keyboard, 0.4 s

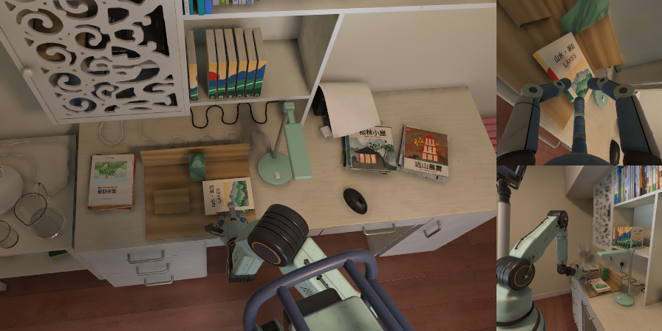R 50 1353 483, -10 51 86, 82 -44 36, 30, tips 0 -23 147, 20 11 147, -19 11 146. Base. Camera 1457, 7 90 43, 100 -8 0

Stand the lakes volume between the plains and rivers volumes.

> a7 f10 w58 k8 q2 l1
